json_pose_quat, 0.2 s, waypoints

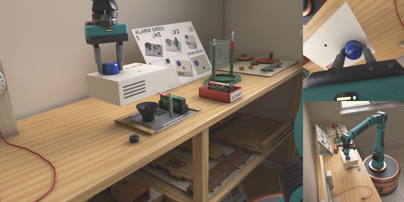R 601 156 194, 0 1 -100, 59 81 1, 49. Camera 84 771 358, 50 -80 -33, -86 -51 -6
{"arm": {"position": [0.601, 0.156, 0.194], "rotation": [0.001, 0.308, 0.951, 0.004], "gripper": 0.049}}

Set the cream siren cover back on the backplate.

{"arm": {"position": [0.560, 0.090, 0.194], "rotation": [0.002, 0.308, 0.951, 0.000], "gripper": 0.039}}
